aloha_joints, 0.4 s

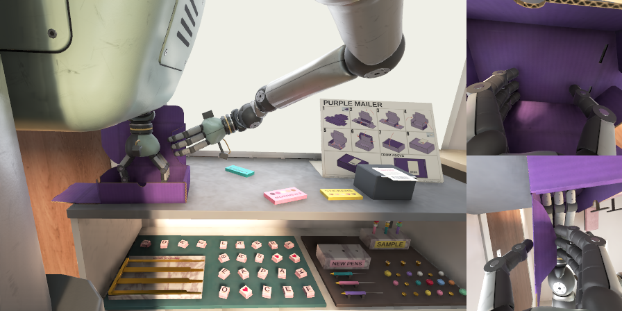R joints 73 42 -98 83 -22 43 -37, 567 -33 849, -7 92 -38, -100 -5 5, 36, tips 0 -28 145, 23 26 146, 0 26 147, -23 27 147. L joints 90 14 -115 85 -64 4 75, 523 56 740, -3 -2 -100, -6 100 -1, 84, tips 0 52 145, 23 -49 146, 0 -50 147, -23 -50 146. Torso joints 671. Base. Camera -163 -166 1029, 96 -4 -28, -4 -100 4
[1.563, 0.239, -2.010, 1.483, -1.125, 0.066, 1.310, 0.67, 0.000, 0.052, 0.145, 0.023, -0.049, 0.146, 0.000, -0.050, 0.147, -0.023, -0.050, 0.146, 1.267, 0.738, -1.713, 1.443, -0.391, 0.744, -0.640, 0.29, 0.000, -0.028, 0.145, 0.023, 0.026, 0.146, 0.000, 0.026, 0.147, -0.023, 0.027, 0.147, 0.671, 0.000, 0.000, 0.000]

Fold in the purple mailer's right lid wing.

[1.552, 0.217, -2.021, 1.450, -1.136, 0.084, 1.301, 0.67, 0.000, 0.051, 0.145, 0.023, -0.050, 0.147, 0.000, -0.050, 0.147, -0.023, -0.052, 0.148, 1.267, 0.736, -1.712, 1.437, -0.391, 0.747, -0.639, 0.29, 0.000, -0.028, 0.144, 0.023, 0.026, 0.146, 0.000, 0.025, 0.147, -0.023, 0.025, 0.146, 0.671, 0.000, 0.000, 0.000]
